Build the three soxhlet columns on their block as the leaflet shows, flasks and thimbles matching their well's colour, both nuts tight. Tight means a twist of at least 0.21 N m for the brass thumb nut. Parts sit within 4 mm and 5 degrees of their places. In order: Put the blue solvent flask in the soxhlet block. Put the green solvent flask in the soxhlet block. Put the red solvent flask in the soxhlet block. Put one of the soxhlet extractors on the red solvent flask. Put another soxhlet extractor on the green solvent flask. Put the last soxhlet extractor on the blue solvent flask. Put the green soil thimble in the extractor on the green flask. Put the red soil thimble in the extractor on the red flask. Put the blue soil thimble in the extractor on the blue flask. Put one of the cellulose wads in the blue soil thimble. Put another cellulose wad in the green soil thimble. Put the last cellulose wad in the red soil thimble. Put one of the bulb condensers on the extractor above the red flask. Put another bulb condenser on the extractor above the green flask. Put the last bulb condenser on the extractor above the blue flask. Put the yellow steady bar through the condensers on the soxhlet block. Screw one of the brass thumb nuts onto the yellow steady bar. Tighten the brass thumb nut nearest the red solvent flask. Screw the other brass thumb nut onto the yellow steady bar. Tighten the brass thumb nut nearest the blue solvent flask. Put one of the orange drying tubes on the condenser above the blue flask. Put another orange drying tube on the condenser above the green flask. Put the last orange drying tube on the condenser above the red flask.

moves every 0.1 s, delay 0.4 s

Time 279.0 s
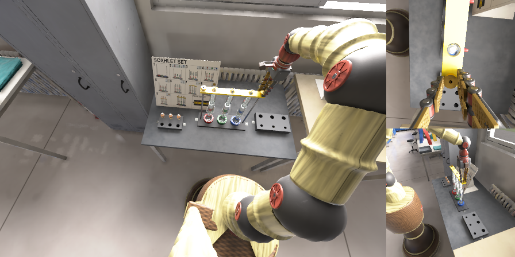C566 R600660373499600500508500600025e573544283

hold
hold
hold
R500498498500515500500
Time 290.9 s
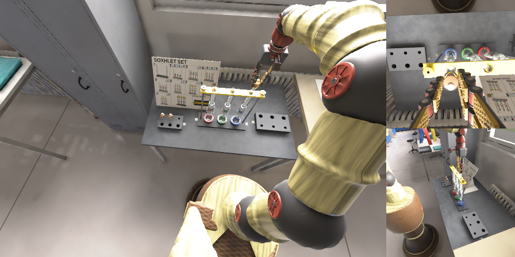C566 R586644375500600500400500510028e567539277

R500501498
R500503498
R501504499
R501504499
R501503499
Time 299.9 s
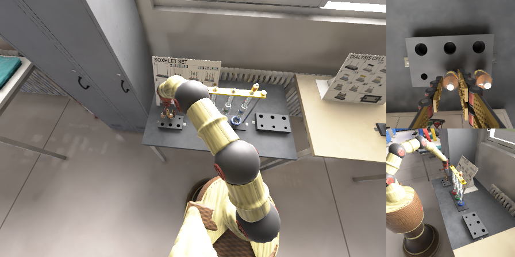C566 R468739381500600500400500510028e509597315

hold
hold
R500497499
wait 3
R501485498
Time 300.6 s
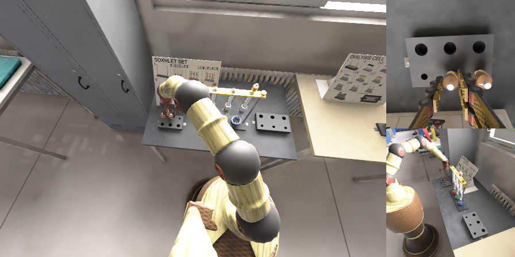C566 R468739381500600500400500510028e509597315

R503471498
R511459497
R521456496
R530456494
R535459492
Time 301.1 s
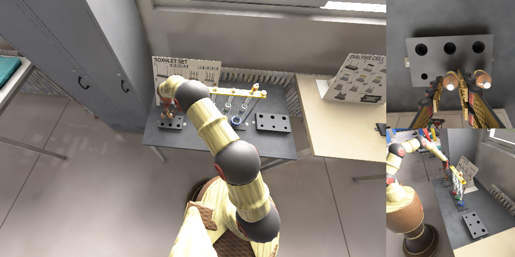C566 R468737381500600500400500510028e509595314

R536460490
R535460488
R535460486
R535460485
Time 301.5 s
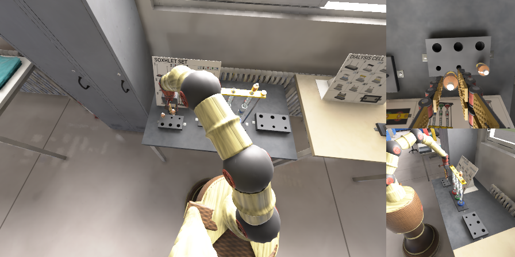C566 R476720380500600501400499510028e516581309

R535460485
R535461485
R535461485
R536461485
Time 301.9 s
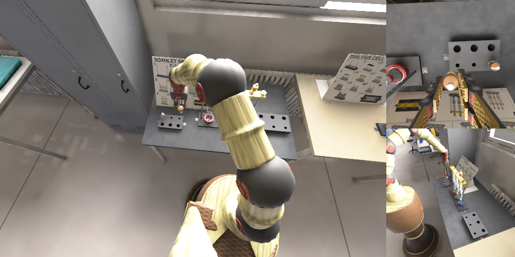C566 R491703375499600501400499510028e526566301

R536461486
R537462487
R537462489
R538461491
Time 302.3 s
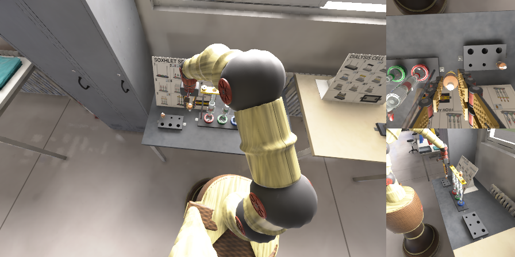C566 R505687370499600501400499510028e536553291

R539461495
R539461498
R539462501
R539461505
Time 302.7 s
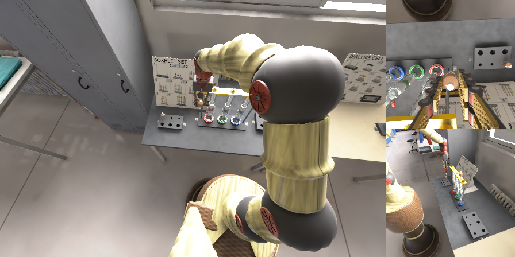C566 R520671365499600500400499510028e545544280

R538462510
R538464515
R537469519
R534475521
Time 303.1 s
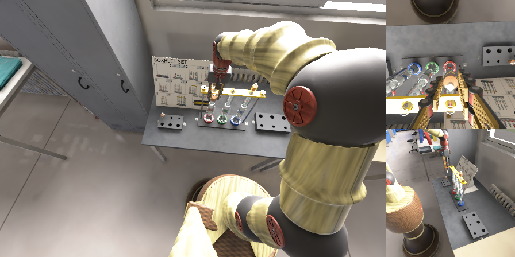C566 R536656364499600500400499510028e552538271

R528489519
R521503515
R513513508
R505514503
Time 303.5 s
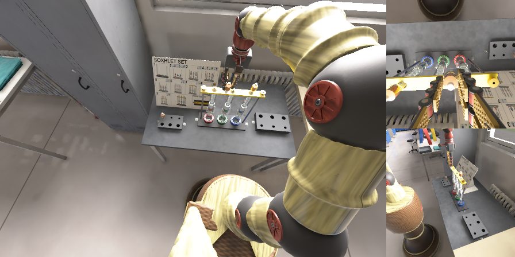C566 R552641370499600500400499510028e557536271

R502509499
R501502498
hold
hold
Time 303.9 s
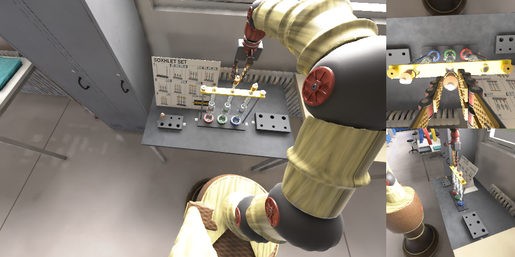C566 R561641377499600499400500510028e559539277

hold
R501499499
R500500499
R500502498
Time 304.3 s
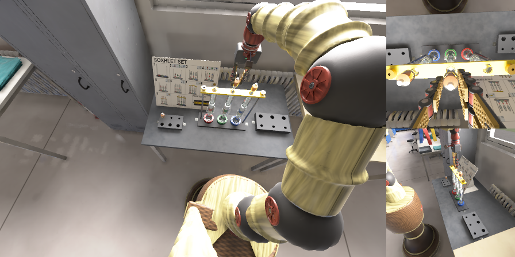C566 R561644377500600500400500510028e559539277

R501504498
R501504498
R501503499
R501503499500500500500
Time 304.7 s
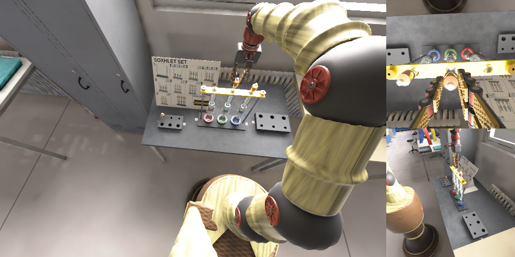C566 R561644377500600500400500510028e559539278

R501503499
R501503498
R500503498
R500504498
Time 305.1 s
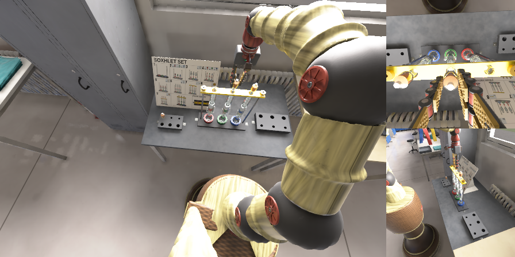C566 R561647377500600500400500510028e559540278

R501504498
R501504498
R501503499
R501502499
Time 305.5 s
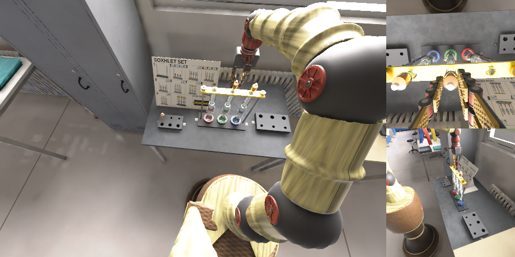C566 R561649377500600500400500510028e559540279

R501498498
hold
hold
hold
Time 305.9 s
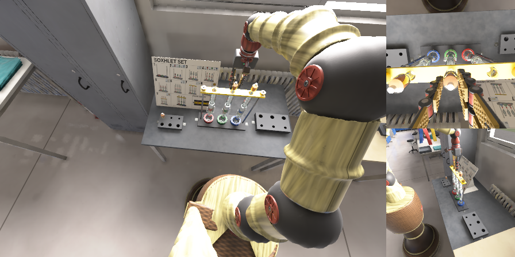C566 R561651377500600500400500510028e559541280

hold
hold
R500498499500500500515
R500498499500500500512
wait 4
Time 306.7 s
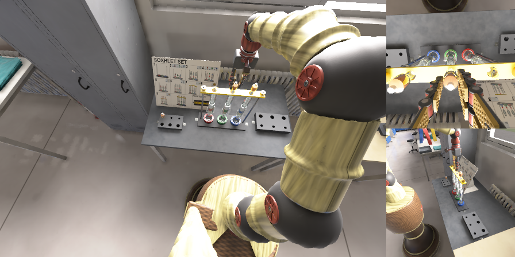C566 R561651377500600500400500510028e559541280

hold
hold
R501486498
R500472498
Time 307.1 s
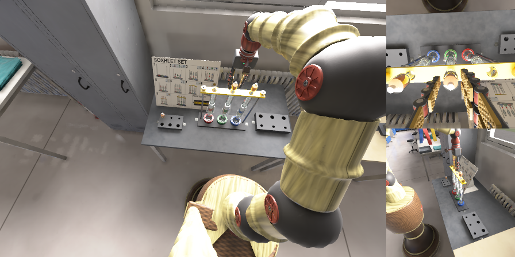C566 R561651377500600499400500510040e559541280

R492466499
R482470499500500500505
R467481501
R455494502
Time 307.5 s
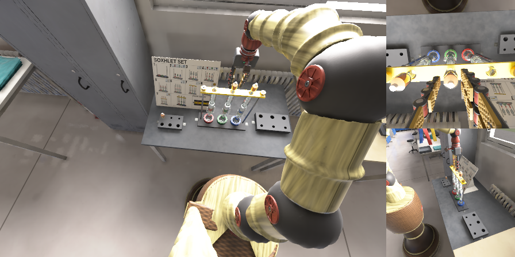C566 R561647377500600500400500510040e559540279

R449504502
R448510502
R450514501
R451516501
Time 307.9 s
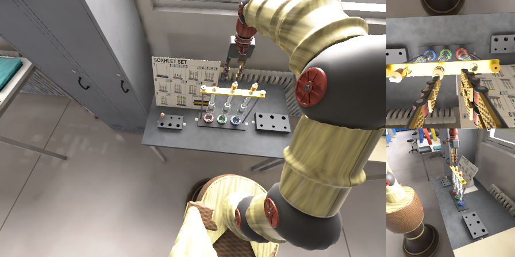C566 R550638378500600500400500510042e556538277

R450516501
R450518501
R452521501
R454524501
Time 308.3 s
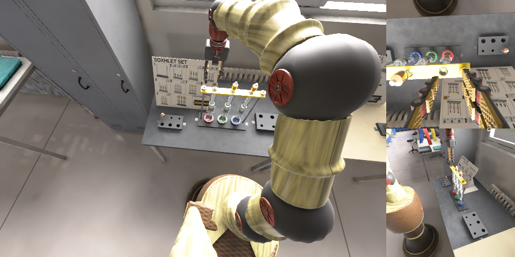C566 R528643379501600499400501510045e549540280

R459531501
R464537501
R467541501
R467540501
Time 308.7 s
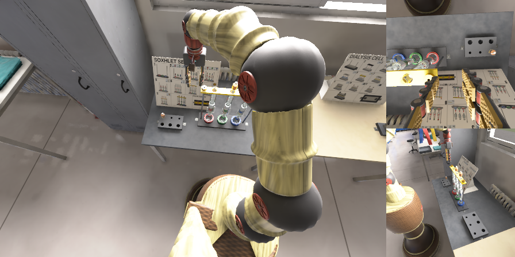C566 R507652380501600499400501510045e540545286

R468541500
R468541500
R468541501
R467541501
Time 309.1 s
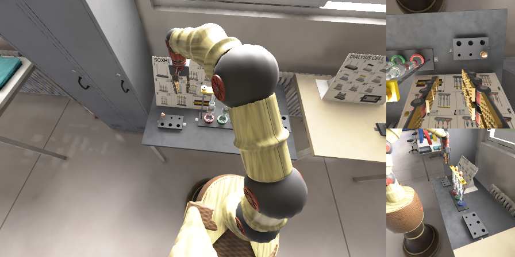C566 R491668381501600499400501510045e531553293

R467541501
R468541501
R468541501
R469541501
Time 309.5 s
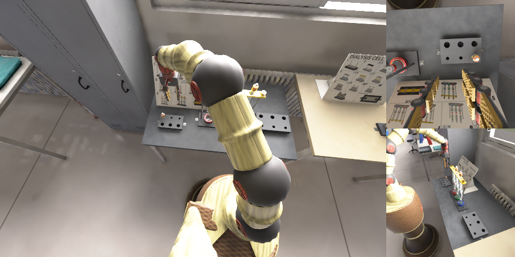C566 R477686382501600499400501510045e522563300

R471540501
R477537501
R486531500
R495524499
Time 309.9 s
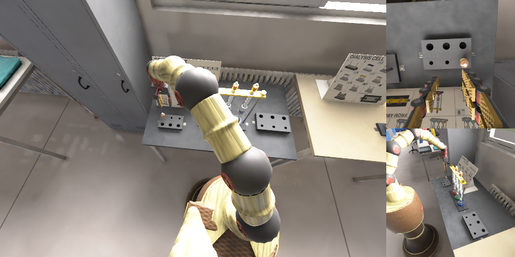C566 R462705382501600499400501510045e512577307

R500513499
hold
hold
hold
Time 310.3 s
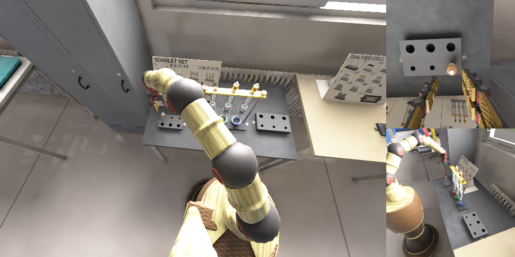C566 R454720383501600499400501510045e504591311

R500509499500500501497
R500521500
R501528500
R501527499501500500500
